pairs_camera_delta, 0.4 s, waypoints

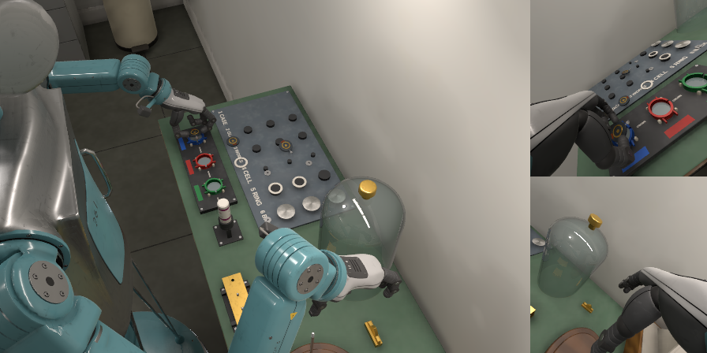R 132 188 792, 4 63 77, 94 -28 18, 96, tips 15 -12 123, 21 106 124, 4 106 125. L -175 -104 1295, 10 75 65, -95 27 -17, 16, tips 17 -25 107, 17 -68 108, 7 -44 68. Base. Camera 955, -4 -63 -77

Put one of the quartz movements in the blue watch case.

R: position x=+0 y=+0 z=+0 | L: position x=+0 y=+2 z=+3 rotation rx=+0.9 ry=-0.5 rz=+0.4 grip=-3 thumb thumb_x=+0 thumb_y=-1 thumb_z=-1 index index_x=+0 index_y=+3 index_z=-1 middle middle_x=+0 middle_y=+0 middle_z=+1 | base forward=+0 left=+0 turn_left=+0.0
